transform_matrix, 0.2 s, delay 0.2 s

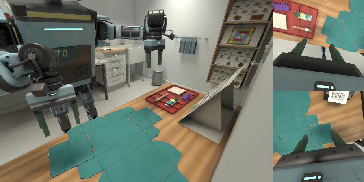R 480 -182 167, 25 -4 -97, -15 -99 1, 76. L 463 295 271, 6 0 -100, -3 -100 0, 77. Base. Camera 854 -231 442, -63 63 -45, 71 71 1
right matrix: 0.957 -0.154 0.246 0.480 -0.147 -0.988 -0.043 -0.182 0.250 0.005 -0.968 0.167; gripper: 0.076
left matrix: 0.998 -0.034 0.055 0.463 -0.034 -0.999 -0.003 0.295 0.055 0.001 -0.998 0.271; gripper: 0.077
base: 0.000 0.000 0.000

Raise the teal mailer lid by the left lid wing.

right matrix: 0.957 -0.153 0.246 0.501 -0.146 -0.988 -0.045 -0.196 0.250 0.007 -0.968 0.125; gripper: 0.033
left matrix: 0.982 -0.089 0.167 0.529 -0.087 -0.996 -0.016 0.243 0.168 0.002 -0.986 0.176; gripper: 0.032
